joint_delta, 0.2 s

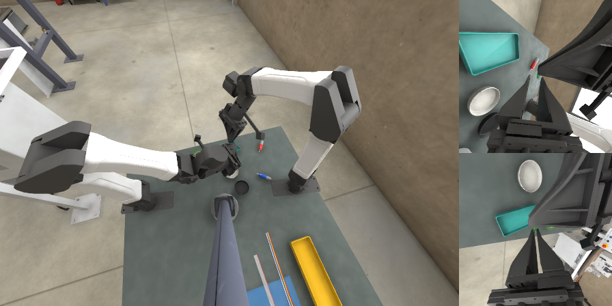R joints 36 8 104 60 58 3, 244 -51 107, -22 50 -84, -53 67 53, 6. L joints 80 -7 147 -17 109 -86, 220 -55 96, 46 -72 -51, 15 -51 85, 21. Camera -95 -7 627, 48 -5 -88, -11 -99 0

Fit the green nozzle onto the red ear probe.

R500500500500500500497 L486490504503489493495
